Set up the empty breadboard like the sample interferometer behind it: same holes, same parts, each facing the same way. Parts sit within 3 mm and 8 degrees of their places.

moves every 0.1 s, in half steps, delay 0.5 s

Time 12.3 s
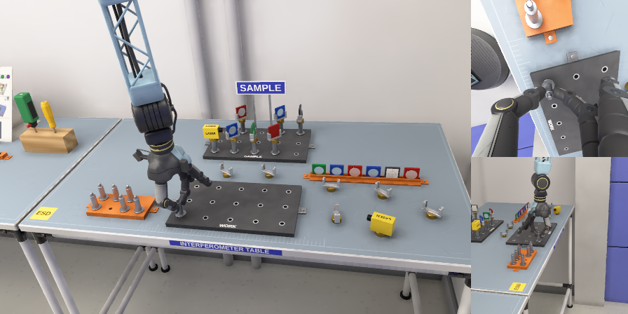C531 R441671475504600506550492586010t500481675i530604673m500515678r470604673e432490442

R499494499t500492500i500508495m500508500r500508495
R499484499t500489500i500512492m500512500r500512492
R499476499t500492500i500512491m500509500r500512491
R489468503
R475466507i500505496r500505496
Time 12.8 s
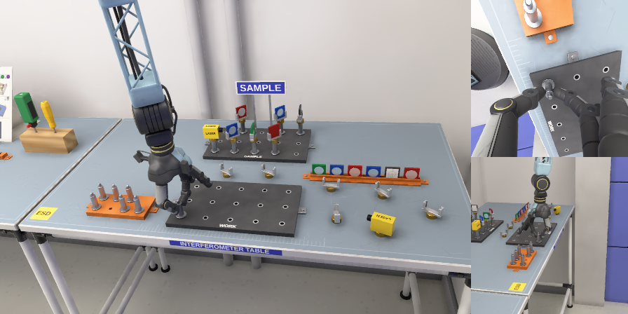C531 R442672475504600506550492586015t500479676i530604673m500517678r470604673e432491442

R450468517i500507495r500507495
R432470522
R414472528499498501500i500505496r500505496
R409474526i500507494r500507494
R415480526
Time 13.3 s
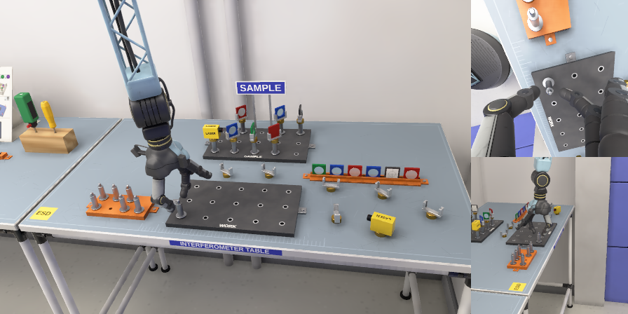C531 R440667475504600507550492586035t500470676i530612667m500528678r470612667e431487442

R426486523
R443496516i500502498r500502498
R460504512
R478512507
R492514503i500503498r500503498
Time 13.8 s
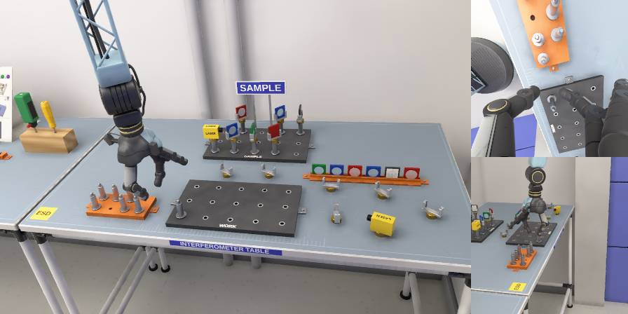C531 R421660481504600506549493587036t500470676i530621660m500529678r470621660e418480445

hold
R501502501i500502498r500502498
hold
hold
R500516500t500502500m500498500
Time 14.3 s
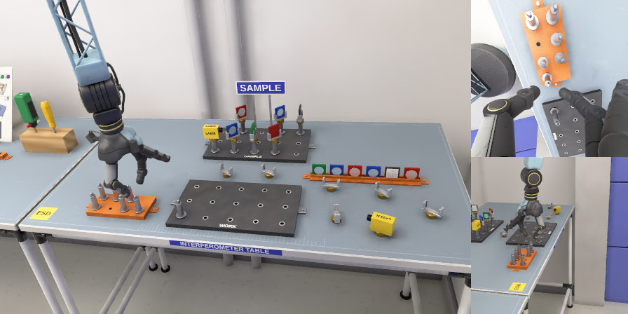C531 R410660484504600506549493587036t500470676i530622659m500529678r470622659e406479448

R500534500t500505500m500495500
R500544497
R500542500t500505500m500495500
R500530500t500505500m500495500
R499522499t500505500m500495500
